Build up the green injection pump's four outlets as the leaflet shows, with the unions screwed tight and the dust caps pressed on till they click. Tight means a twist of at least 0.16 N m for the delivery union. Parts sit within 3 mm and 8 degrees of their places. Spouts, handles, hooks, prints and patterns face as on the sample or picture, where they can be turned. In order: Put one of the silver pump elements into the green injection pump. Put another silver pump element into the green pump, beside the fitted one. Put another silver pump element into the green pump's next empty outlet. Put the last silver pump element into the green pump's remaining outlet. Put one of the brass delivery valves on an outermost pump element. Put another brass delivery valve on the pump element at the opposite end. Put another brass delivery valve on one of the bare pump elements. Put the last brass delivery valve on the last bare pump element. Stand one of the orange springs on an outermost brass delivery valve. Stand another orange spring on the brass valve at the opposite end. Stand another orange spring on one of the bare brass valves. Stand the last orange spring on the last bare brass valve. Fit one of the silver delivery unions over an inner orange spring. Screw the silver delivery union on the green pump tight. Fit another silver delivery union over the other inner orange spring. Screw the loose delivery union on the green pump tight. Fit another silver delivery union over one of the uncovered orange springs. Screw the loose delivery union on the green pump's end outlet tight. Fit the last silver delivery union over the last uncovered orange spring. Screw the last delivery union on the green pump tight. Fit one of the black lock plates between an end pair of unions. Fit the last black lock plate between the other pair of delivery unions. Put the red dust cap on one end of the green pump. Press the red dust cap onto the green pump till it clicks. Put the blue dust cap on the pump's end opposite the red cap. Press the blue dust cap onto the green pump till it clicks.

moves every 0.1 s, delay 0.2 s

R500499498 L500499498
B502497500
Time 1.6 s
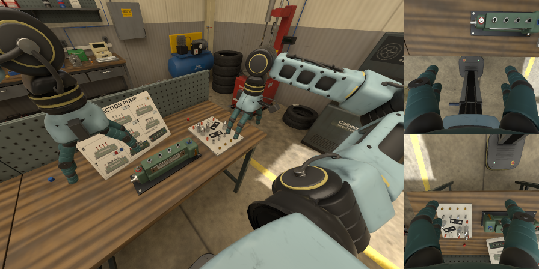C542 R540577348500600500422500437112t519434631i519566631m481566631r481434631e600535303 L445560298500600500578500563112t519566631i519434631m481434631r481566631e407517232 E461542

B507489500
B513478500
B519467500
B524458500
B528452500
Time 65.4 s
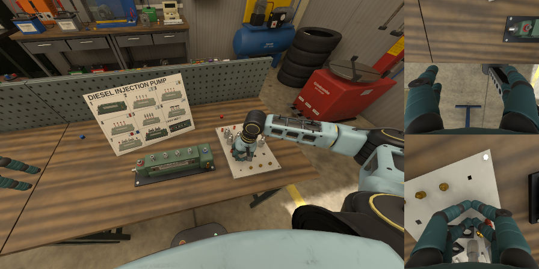C551 R545636328500600499400500508000t519493630i519506630m481507631r481494630e610565290 L390570272500600500597500522112t519566631i519434631m481434631r481566631e376549205 E487552

R499494509501484499500
R498498513501481498500
R497499514502479496500
R498500514502478494500
R497500513503478493500e487500514
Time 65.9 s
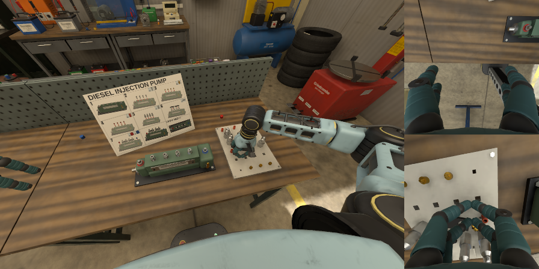C551 R545634332502600500401502487000t519493630i519506630m481507631r481494630e608565292 L390570272500600500597500522112t519566631i519434631m481434631r481566631e376549206 E487552

R497500514504478492500
R497500514505478492500
R497501514505478493500
R498503512504482495500
R499506509503487497500
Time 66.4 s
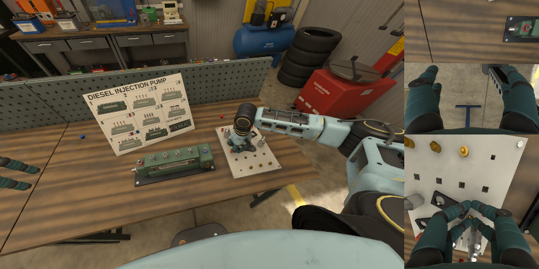C551 R543634338512599507411514457000t519493630i519506630m481507631r481494630e603565297 L390570272500600500597500522112t519566631i519434631m481434631r481566631e376549206 E487552

R500508505502492499500
R500509502m500497498
R500507500
hold
R501502498499503501500i500496499
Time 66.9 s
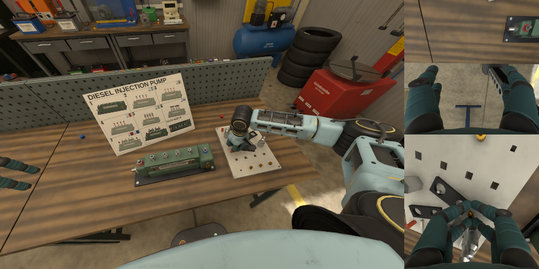C551 R543637341513599511417517446000t519493630i519506630m481507630r481494630e601566298 L390570272500600500597500522112t519566631i519434631m481434631r481566631e376549206 E487552

R501501497497507503500
R501501495496511505500
R501501494495513506500
R501500494495514507500
R501500495495514507500
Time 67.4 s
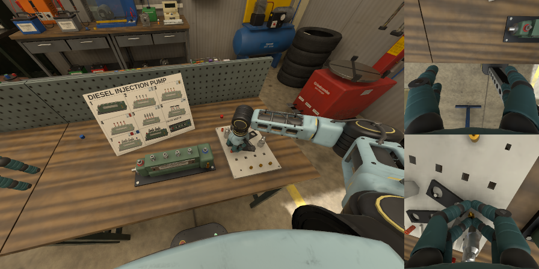C551 R543637340510599507412512454000t519493631i519506631m481507630r481494630e602567298 L390570272500600500597500522112t519566631i519434631m481434631r481566631e376549206 E487552

R501500496497512506500
hold
R501500498499503502500
Rm500496499
hold
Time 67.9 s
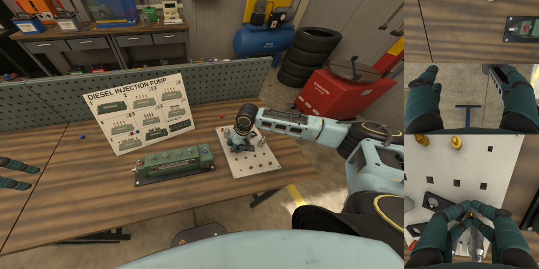C551 R543637338503600501406503467000t519493631i519506631m481507630r481494630e604567296 L390570272500600500597500522112t519566631i519434631m481434631r481566631e376549206 E487552

hold
hold
Ri500497498
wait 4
R501500497499505503500
R502500495498509505500
R503500493497512507500
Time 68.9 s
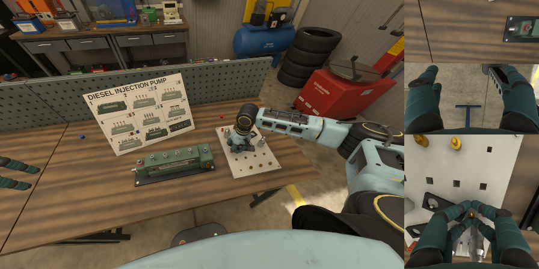C551 R543637338502600501405502468000t519493630i519506630m481507630r481494630e604566296 L390570272500600500597500522112t519566631i519434631m481434631r481566631e376549206 E487552

R503500493497513508500
R503500493497512508500
R503500492497511507500
R503500492498510505500
R503500492499509503500
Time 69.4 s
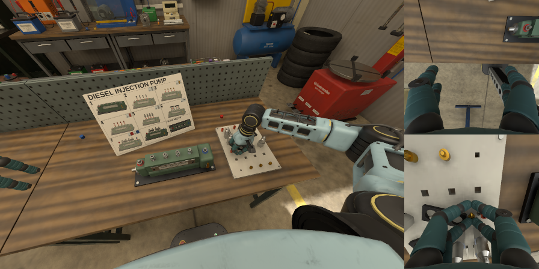C551 R543637336492600497401491485000t519493630i519506630m481507630r481494630e608566292 L390570272500600500597500522112t519566631i519434631m481434631r481566631e376549206 E487552

R502500491500508502500
R502500491500507501500
R502500491500506500500
R503500491500505498500
R503500491500504496500
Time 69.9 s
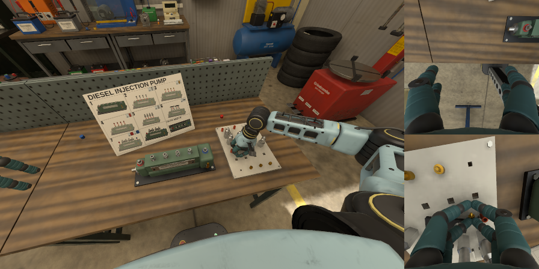C551 R544637332489599498401488497000t519493630i519506630m481507630r481494630e610565289 L390570272500600500597500522112t519566631i519434631m481434631r481566631e376549206 E487552

R503500491500503494500
R502500491500502492500
R502500491500502492500
R502500493499501494500
hold
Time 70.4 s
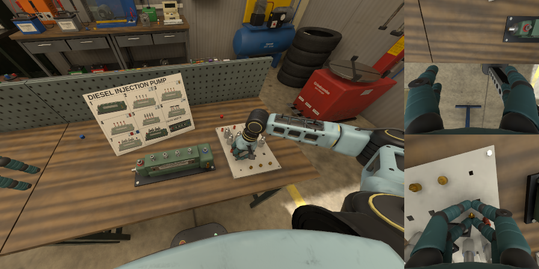C551 R545637329497600499400497501000t519493630i519506630m481507630r481494630e610565290 L390570272500600500597500522112t519566631i519434631m481434631r481566631e376549206 E487552

R501500498
hold
hold
hold
hold
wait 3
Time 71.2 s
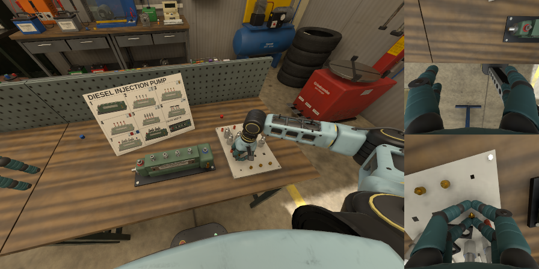C551 R545637328500600498400500502000t519493630i519506630m481507630r481494630e609565290 L390570272500600500597500522112t519566631i519434631m481434631r481566631e376549206 E487552

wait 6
R501497499
R501494499501500500500
R500489500503500500500
R500487500507500500500
R501488501512500499500t500500499i500499499m500499499r500501499
R501491502517500499500t500496500i500504500m500504500r500495500
R501494503521499500500t500493501i500508501m500508501r500492501
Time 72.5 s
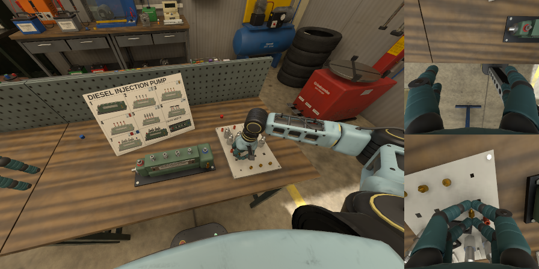C551 R546633329500600504400500502000t519493630i519506630m481507630r481494630e611564289 L390570272500600500597500522112t519566631i519434631m481434631r481566631e376549206 E487552

R500496504523499500500t500492501i500509501m500509501r500491501
R500497503523499500500
R500497503523499500500t500496500i500505500m500505500r500495500
R500497503523499500500m500502500
R500497502523499500500t500497500i500503500m500503500r500497500
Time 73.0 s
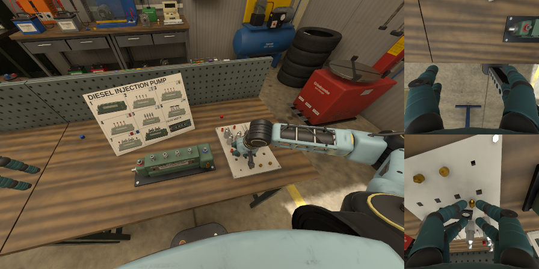C551 R545631331500594535400500501015t519484631i519516631m481516631r481484631e615563284 L390570272500600500597500522112t519566631i519434631m481434631r481566631e376549206 E487552

R500498502523499500500t500498500m500502500
R501498502523499500500t500497500i500503500m500503500r500497500
R500499502523499500500r500498500
R500498502522499500500t500499500m500501500
R500499501516499501500
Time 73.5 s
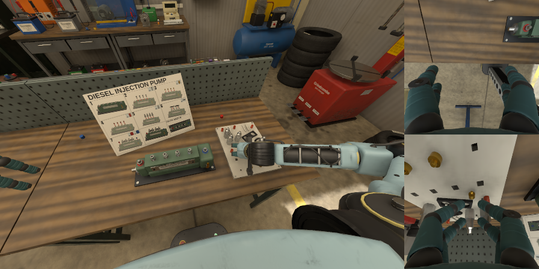C551 R546630333500578563400500499023t519480631i519519631m481520631r481480631e616564281 L390570272500600500597500522112t519566631i519434631m481434631r481566631e376549206 E487552

R500499500
hold
hold
hold
hold
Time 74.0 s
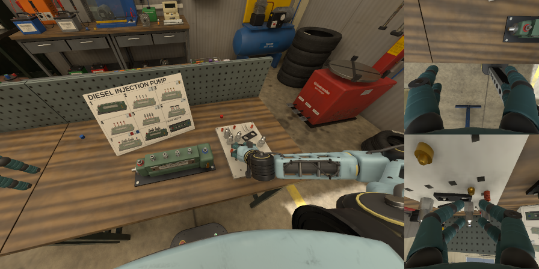C551 R545630334499568573400500498024t519480631i519520631m481520631r481480631e616566279 L390570272500600500597500522112t519566631i519434631m481434631r481566631e376549206 E487552

hold
R501507499502498500500e499500501
R501514498504496500500e499501501
R501518498e497505501
R500516498t500505500i500495500m500494500r500505500
R501511499
R500506499t500505500m500494500r500505500
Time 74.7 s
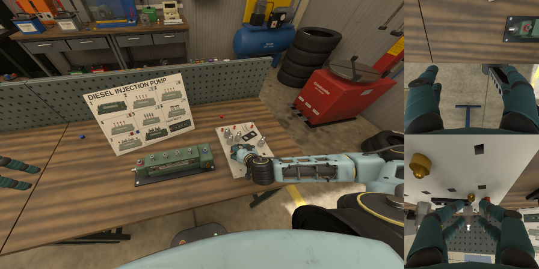C551 R545635334496565575400500495022t519481631i519519631m481519631r481481631e616567280 L390570272500600500597500522112t519566631i519434631m481434631r481566631e376549206 E487552

R500503499t500505500i500495500m500495500r500505500
Rt500502500i500498500m500499500r500502500
R501502499500500500500t500504499i500494498m500494498r500506498
Rt500505498i500492497m500492497r500507497
hold
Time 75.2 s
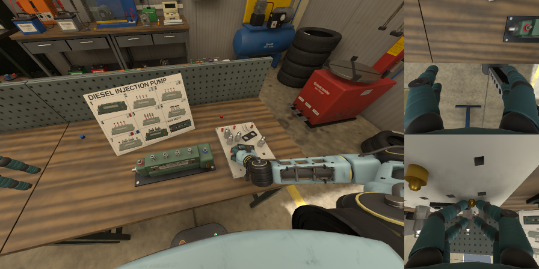C551 R545636334496565576400500495012t518487631i519515631m481512631r481487631e616568280 L390570273500600500597500522112t519566631i519434631m481434631r481566631e376549206 E487552

Rr500504499
Ri500494498
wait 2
Rt500502499i500495499m500499500r500501500
Ri500496499m500501500r500499500
Rt500501500
Rm500501501r500498501
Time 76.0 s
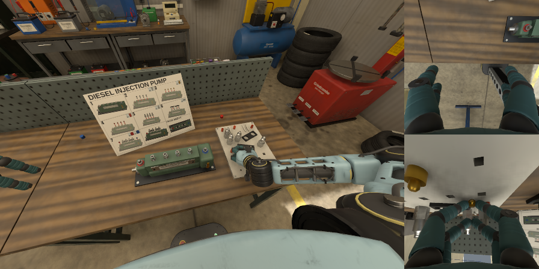C551 R545636334496565576400499495009t518488630i519514630m481507629r481492629e616568280 L390570273500600500597500522112t519566631i519434631m481434631r481566631e376549206 E487552

Ri500497500m500501501
hold
Rm500501500
R501501500r500499500
R501498500
R501494500
R502490500i500498499
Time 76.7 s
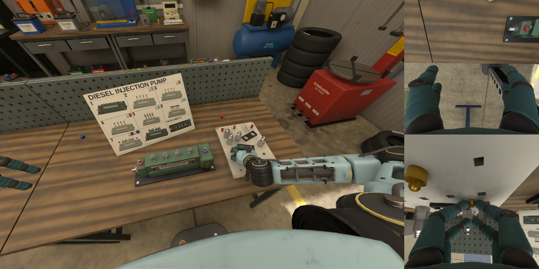C551 R545636334496565576400499495010t518488631i519513631m481508630r481490630e616568280 L390570273500600500597500522112t519566631i519434631m481434631r481566631e376549206 E487552

R501486499499500500500
R500480500495501500500
R499474501489502499500
R498470503484502499500
R498467503480502499500
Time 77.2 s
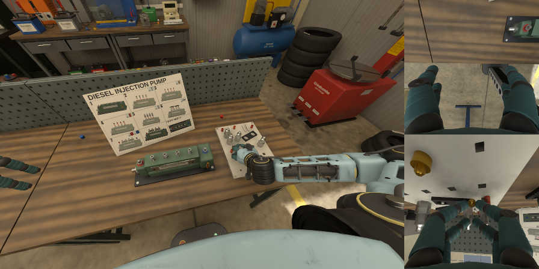C551 R545631334497568573400500496010t518488631i519514631m481509630r481489630e617565280 L390570272500600500597500522112t519566631i519434631m481434631r481566631e376549206 E487552

R498466503478502500500
R497465502477502500500
R495466502477502500500
R493467502477502500500
R491470502477503501500
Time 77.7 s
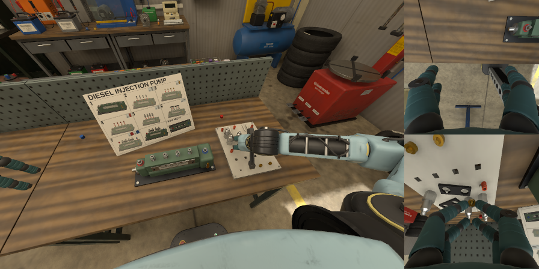C551 R544618335500586551400500499010t518488631i519514631m481509630r481489630e616559283 L390570272500600500597500522112t519566631i519434631m481434631r481566631e376549206 E487552

R488473501477503501500
R483476500477503501500e475498531
R479479499477503501500e472500532
R474483498477504501500e466501534
R468488497477504501500e464502533
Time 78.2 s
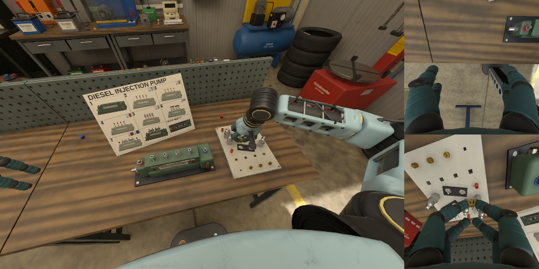C551 R539607335500598520400500503010t518488631i519514631m481509630r481489630e608558294 L390570272500600500597500522112t519566631i519434631m481434631r481566631e376549206 E487552

R462493496477504502500
R457496495477504502500
R454499494478504502500
R452500494478504503500
R452501493478505503500
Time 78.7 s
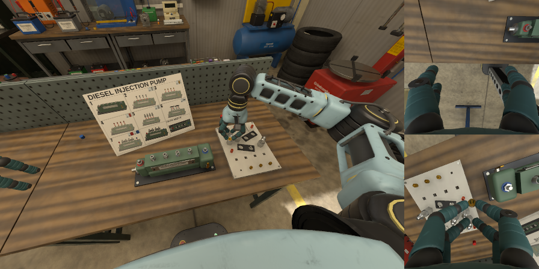C551 R525603333499599487400500509010t518488631i519514631m481509630r481489630e591560307 L390570272500600500597500522112t519566631i519434631m481434631r481566631e376549205 E487552

R452502493478505504500
R452502492478505504500e452502514
R453502492479505504500e453500511
R456502493480505504500e455502507
R461503494482504504500e458506503
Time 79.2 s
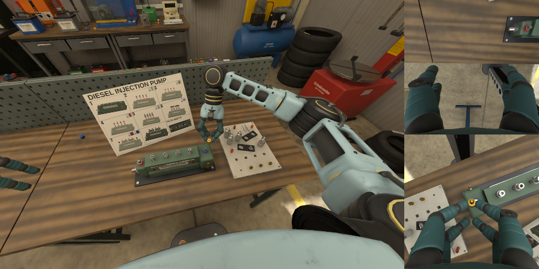C551 R504604330493589456401500516010t518488631i519514631m481509630r481489630e571562314 L390570272500600500597500522112t519566631i519434631m481434631r481566631e376549205 E487552

R469507494486503504500e465508501
R478512495490502503500
R487516496494502502500
R494517498
R499512499
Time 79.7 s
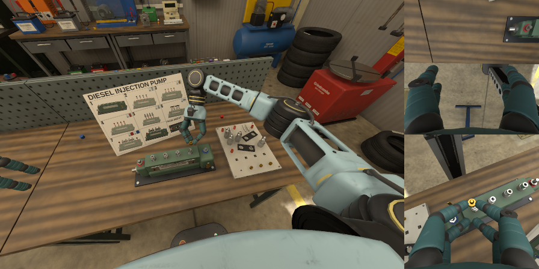C551 R490606327487577437402500520010t518488631i519514631m481509630r481489630e557566314 L390570272500600500597500522112t519566631i519434631m481434631r481566631e376549205 E487552

hold
R501502499
hold
hold
hold
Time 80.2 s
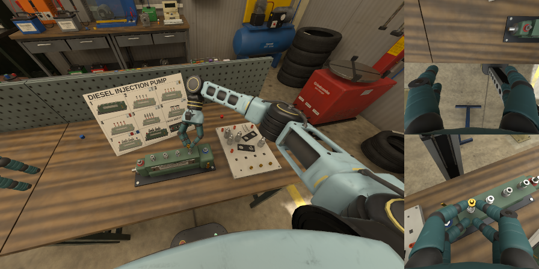C551 R489610327486576436402500521010t518488631i519514631m481509630r481489630e556567314 L390570272500600500597500522112t519566631i519434631m481434631r481566631e376549205 E487552

hold
hold
R502499499
hold
R503499499
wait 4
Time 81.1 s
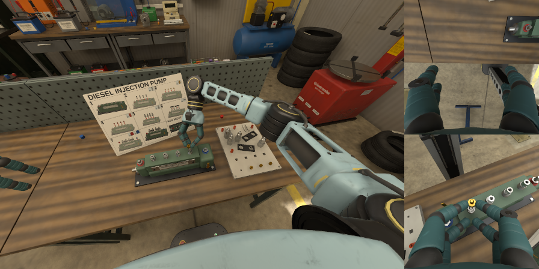C551 R489610327486576436402500521010t518488631i519514631m481509630r481489630e557567314 L390570272500600500597500522112t519566631i519434631m481434631r481566631e376549205 E487552

R502504500
R503508500
R504510500
R503509500
R503508500
R502506499
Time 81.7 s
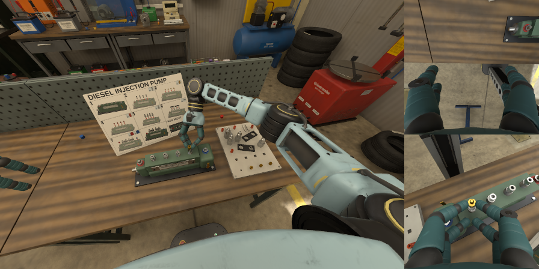C551 R490613327486576436402500521010t518488631i519514631m481509630r481489630e557568314 L390570272500600500597500522112t519566631i519434631m481434631r481566631e376549205 E487552

R501504499
hold
hold
hold
R502501499
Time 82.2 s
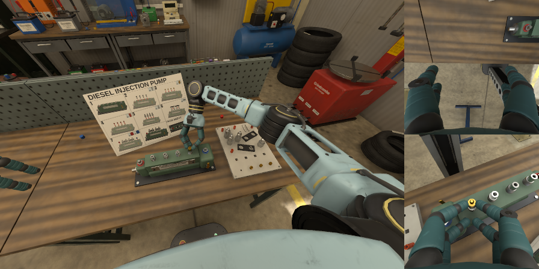C551 R490615327486576436402500521010t518488631i519514631m481509630r481489630e556569314 L390570272500600500597500522112t519566631i519434631m481434631r481566631e376549205 E487552

Rt500501500
Rt500501500i500499500
Rt500499500i500501500m500501500r500499500
R501500499t500497500i500504500m500504500r500496500
Rt500494500i500506500m500506500r500494501
Rt500494500i500506500m500509501r500490501
R501498499i500503500r500489502
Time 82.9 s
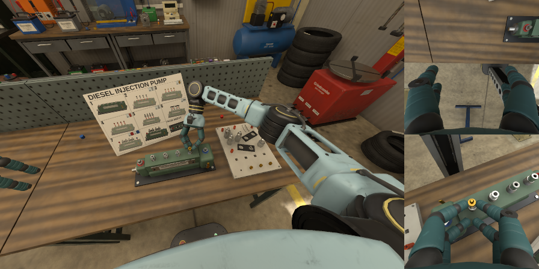C551 R490615328486576436402500521014t518486631i519516631m481511630r481489630e556569314 L390570272500600500597500522112t519566631i519434631m481434631r481566631e376549205 E487552

R502491499m500505501r500489502
R502483499m500503500r500491501
R505479499501500500500m500502500r500498500
R510480498503500500500r500502500
R521485496506499499500r500504500
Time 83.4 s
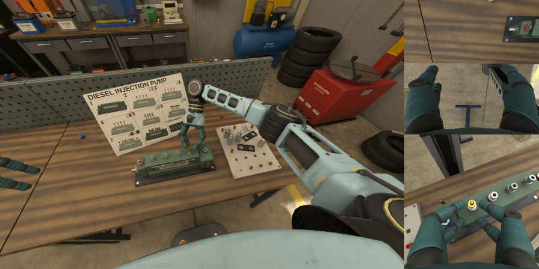C551 R490612327486576436402500521023t518481631i519520631m481519631r481477631e557568314 L390570272500600500597500522112t519566631i519434631m481434631r481566631e376549205 E487552

R533490495509499498500e537492499
R546497493513499497500e550492495
R556502492515499497500e558492490
R562506490517499496500
R565508490518499496500
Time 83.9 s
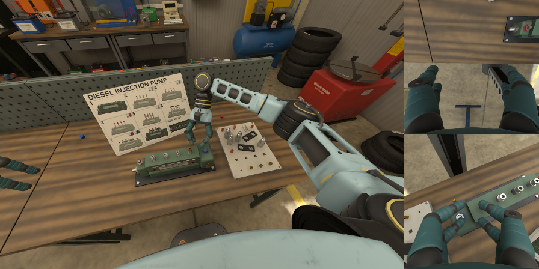C551 R501608326489584446402500520023t518481631i519520631m481519631r481480631e574565313 L390570272500600500597500522112t519566631i519434631m481434631r481566631e376549205 E487552

R566509490519499496500
R567509490519499496500
R567509489519498495500
R566509489518498495500
R563512489518499496500
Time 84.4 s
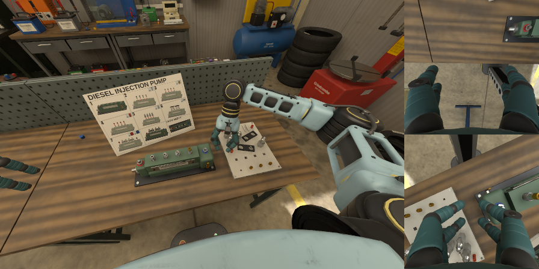C551 R527611324493595471402499519023t518481631i519520631m481519631r481480631e600561300 L390570272500600500597500522112t519566631i519434631m481434631r481566631e376549205 E487552

R559515490517499496500
R550521491514499497500
R539527493511499497500
R527533495507499498500
R517534496505500498500
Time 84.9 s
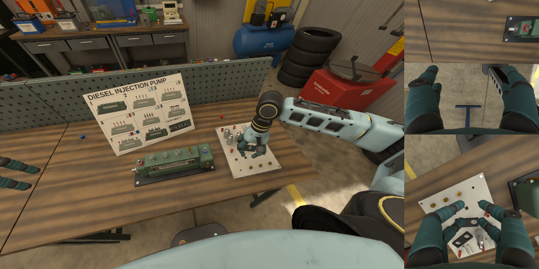C551 R551618321498600494402499518023t518481631i519520631m481519631r481480631e617556281 L390570272500600500597500522112t519566631i519434631m481434631r481566631e376549206 E487552

R509531498
R504524498
R502515499
hold
R500502499
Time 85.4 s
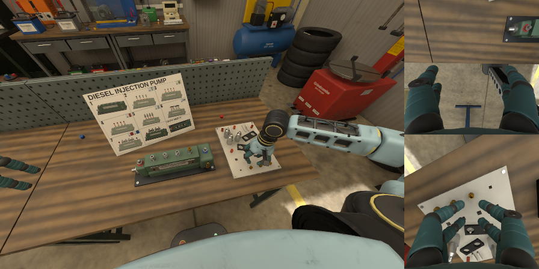C551 R557630320500600500402500517023t518481631i519520631m481519631r481480631e619557278 L390570272500600500597500522112t519566631i519434631m481434631r481566631e376549206 E487552

hold
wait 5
R500499499
R499499499
hold
R500500499
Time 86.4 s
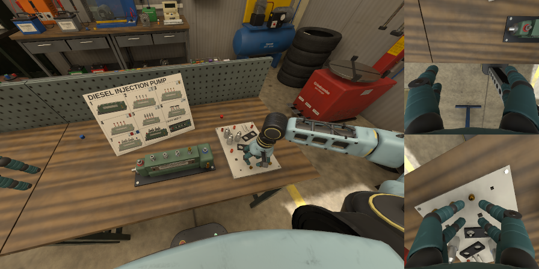C551 R557631320500600500402500517023t518481631i519520631m481519631r481480631e619557279 L390570272500600500597500522112t519566631i519434631m481434631r481566631e376549206 E487552

hold
hold
R500509499
R500517499
R500521499
R501520499t500505500i500495500m500496500r500505500
